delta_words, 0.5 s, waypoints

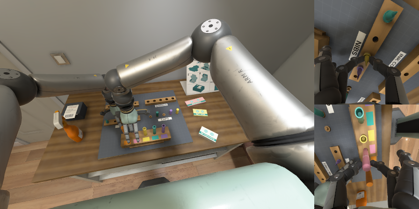R -125 539 286, 2 100 -5, 12 -5 -99, 17, tips 0 -19 144, 23 78 145, 0 15 146, -23 77 145. L -242 655 410, 3 100 -5, -50 6 86, 7, tips 0 14 144, 23 -88 141, 0 -11 146, -23 -85 142. Base. Camera 713, 0 78 63, 100 0 0

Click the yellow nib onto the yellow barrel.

R down 55 open 29t500487500i500520488m500515500r500521487 L left 1 ccw 1 tipleft 1 close 7t500488494i500503502m500520490r500504502 B500500500
